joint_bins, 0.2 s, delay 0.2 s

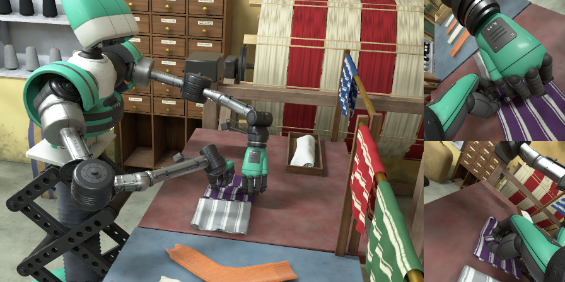R joints 59 47 -61 100 104 -56 -56, 466 -46 830, 1 26 -97, 0 97 26, 8, tips 15 37 123, 21 60 125, 4 60 125, -12 59 122, -28 60 109. L joints 85 7 -79 56 89 -74 -44, 569 -45 831, -1 26 -96, 0 96 26, 7, tips 16 -37 124, 21 -59 125, 4 -59 125, -12 -57 121, -28 -60 110. Torso joints 211. Base. Camera 662 -1303 1513, -15 91 -39, 98 18 3

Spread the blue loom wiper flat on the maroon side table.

128 130 129 129 129 127 127 67 128 126 128 128 131 128 128 131 128 127 130 128 128 131 128 128 126 128 126 128 128 129 58 128 130 128 128 126 128 128 126 128 128 125 128 129 125 128 128 128 128 128
